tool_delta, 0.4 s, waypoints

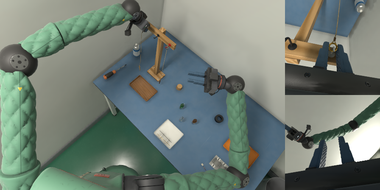R 234 829 438, -99 -5 16, -16 -1 -99, 26. L 18 864 754, 31 90 29, -69 0 72, 17. Camera 1338, 1 92 38, 100 -1 0

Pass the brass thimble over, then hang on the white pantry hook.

R500500500500500500500 L498500502500478500483
